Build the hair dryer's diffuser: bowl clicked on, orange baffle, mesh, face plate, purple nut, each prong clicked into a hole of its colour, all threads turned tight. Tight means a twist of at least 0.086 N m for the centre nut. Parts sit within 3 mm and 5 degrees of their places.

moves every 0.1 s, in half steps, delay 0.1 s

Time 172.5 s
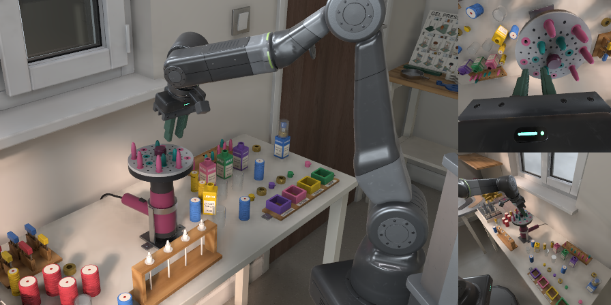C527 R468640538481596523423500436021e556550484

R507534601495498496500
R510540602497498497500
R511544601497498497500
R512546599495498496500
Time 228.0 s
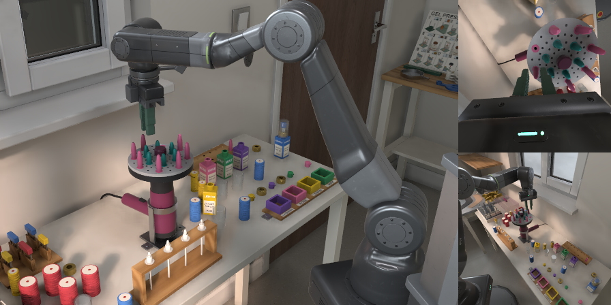C527 R454639543500600500549500413021e531563495

R557512579
R554524588500498500500
R552530592
R549536595500498500500
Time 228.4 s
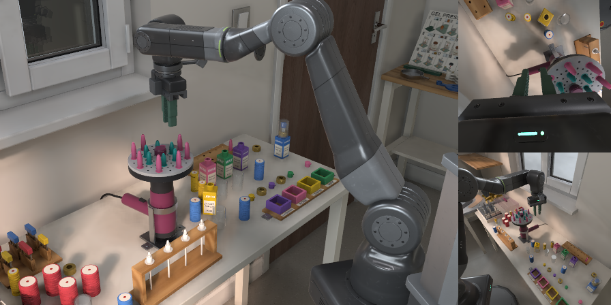C527 R466642561500600500551500414021e536563502

R547538594
R545540593
R543542592502498501500
R543542592
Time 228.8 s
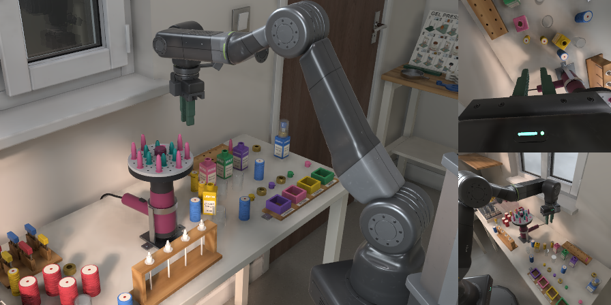C527 R475651582500600499551499414021e535567514

R544542591
R542546590
R540548589500498500500
R539548591
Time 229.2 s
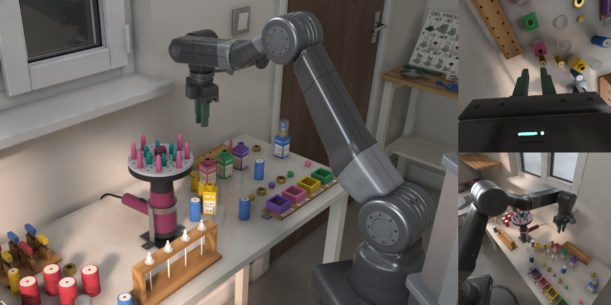C527 R484661602500600499552500415021e535575527

R541548592502498501500
R542550590
R541550587503498499500
R539552586
